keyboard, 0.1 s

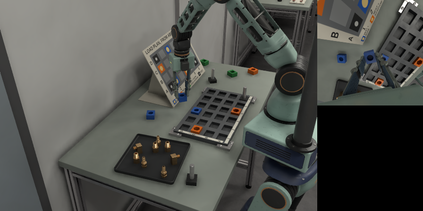R 74 767 1346, 0 100 0, 96 0 27, 35. Base. Camera 871, -2 53 85, 100 4 0

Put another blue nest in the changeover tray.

> d27 f1 w5 e6 x12
